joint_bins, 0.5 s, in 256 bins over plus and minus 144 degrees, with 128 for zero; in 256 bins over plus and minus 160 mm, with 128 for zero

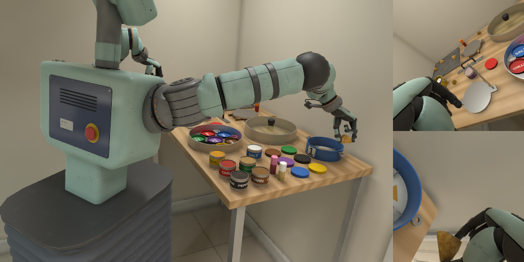R joints 105 78 -114 74 95 -87 92, 557 -565 112, -32 -26 -91, 63 -77 0, 21, tips 13 16 105, 13 63 105, 6 36 56. L joints 67 50 -20 134 128 -154 127, 432 151 217, 0 -1 -100, -99 17 0, 28, tips 13 -12 104, 13 -67 106, 6 -37 62. Torso joints 205. Base. Camera -483 -605 503, 79 48 -38, 53 -85 3

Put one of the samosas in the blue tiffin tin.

125 129 132 129 120 143 110 22 128 128 128 128 128 128 128 128 128 128 128 128 128 128 128 128 89 128 128 128 128 128 128 128 128 128 128 128 128 128
